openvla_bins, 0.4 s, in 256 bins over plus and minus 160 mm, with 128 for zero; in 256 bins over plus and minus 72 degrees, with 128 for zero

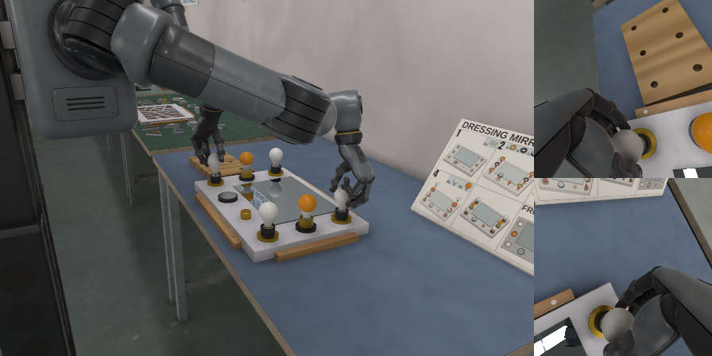R 194 43 1017, -38 78 50, 70 59 -39, 40, tips 16 14 124, 26 71 125, 6 71 124, -13 40 66. L -161 -57 1242, 26 97 6, 71 -15 -69, 41, tips 17 -15 123, 26 -72 124, 6 -73 124, -13 -40 67. Base. Camera 507, 1 -93 -36

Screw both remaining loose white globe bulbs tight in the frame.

126 128 128 128 180 148 62 129 133 127 129 129 128 128 126 127 128 128 128 128 128 128 128 128 128 85 128 121 127 128 129 127 128 130 127 128 128 128 128 128 128
